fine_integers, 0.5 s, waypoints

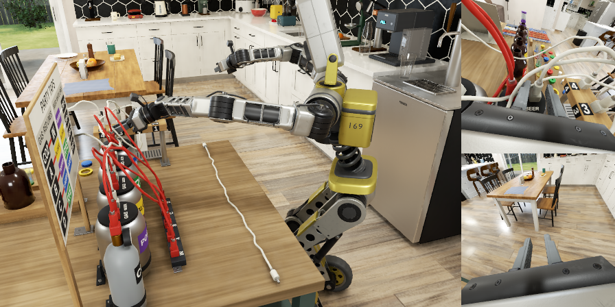R 609 -336 1090, 74 -51 -43, -52 -85 12, 25. L 765 310 1006, 82 41 -39, 45 -89 1, 30. Base. Camera -89 1338 1535, 32 -83 -45, -94 -35 -2
60856,-33639,109005,23031,-5480,14003,2525,76524,31031,100630,-23669,-5672,-15640,3033,0,0,0

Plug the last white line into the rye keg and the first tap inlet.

58083,-27971,107494,23914,1291,11857,2525,65959,24972,106935,-23657,-5682,-15645,3034,0,2,2
